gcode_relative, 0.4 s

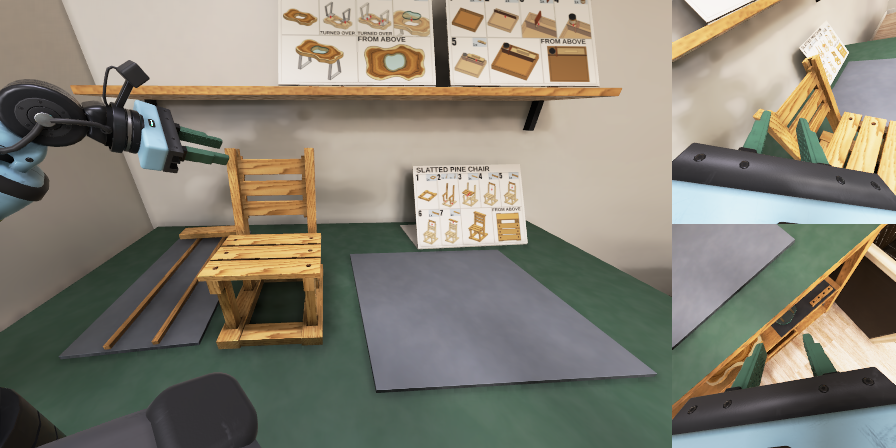R 456 -214 150, 55 16 -82, 28 -96 -1, 52. L 380 550 371, 95 2 -32, -18 -81 -57, 37. Base. Head 43 26. Camera 202 63 435, 66 61 -44, 68 -73 0

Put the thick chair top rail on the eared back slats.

T2 G91 G1 X-15.4 Y76.9 Z-26.9 A-11.1 B2.0 C10.2 S36.9
